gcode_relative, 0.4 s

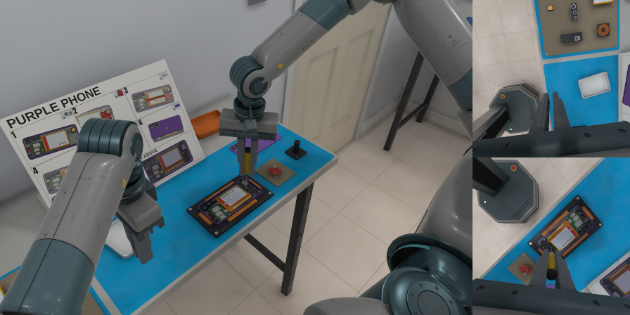R 528 56 932, 0 0 -100, 80 60 0, 14. L 477 391 975, 0 0 -100, 100 0 0, 9. Base. Camera 83 537 1545, 53 -53 -66, -70 -71 0

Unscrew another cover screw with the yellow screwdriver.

T1 G91 G1 X0.2 Y-0.8 Z-8.7 A0.0 B0.0 C-8.9 S0.0
T2 G91 G1 X0.0 Y0.0 Z0.0 A0.0 B0.0 C0.0 S9.5
